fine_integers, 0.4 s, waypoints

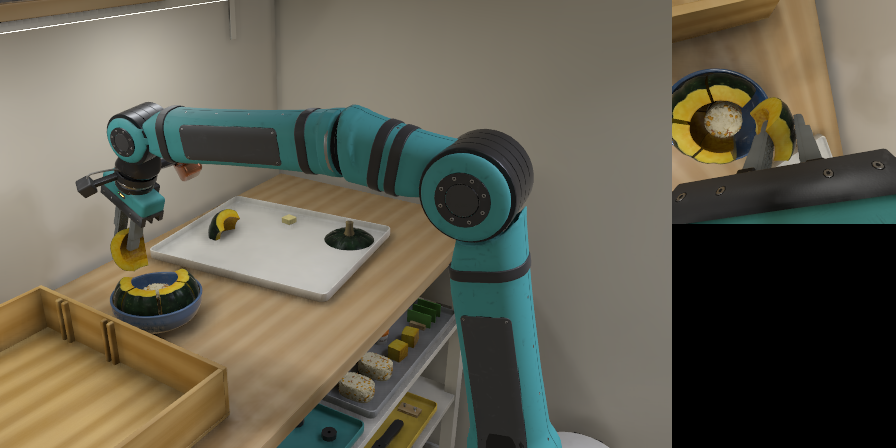R 780 191 138, 35 4 -94, 93 11 35, 25. Base. Camera -240 724 668, 63 -66 -42, -72 -69 1
78034,19080,13843,19150,21425,3881,2528,0,0,0

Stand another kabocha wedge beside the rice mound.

76797,19033,8926,19213,21241,4293,2372,-4,0,0
